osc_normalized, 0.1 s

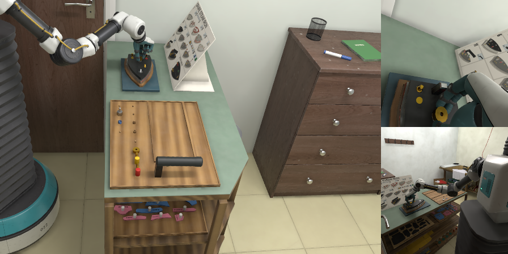R 535 -453 75, 0 0 -100, 99 11 0, 17, tips 15 29 124, 23 61 125, 7 60 125, -10 43 56, -22 42 51. Base. Camera -881 -1300 979, 74 28 -61, 45 -88 13

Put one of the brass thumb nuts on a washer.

[0.000, 0.000, 0.000, 0.000, 0.000, -0.278, 0.95, 0.000, 0.018, 0.000, 0.000, -0.007, 0.000, -0.005, -0.007, 0.000, 0.000, 0.000, 0.000, 0.000, 0.000, 0.000, 0.000, 0.000, 0.000]
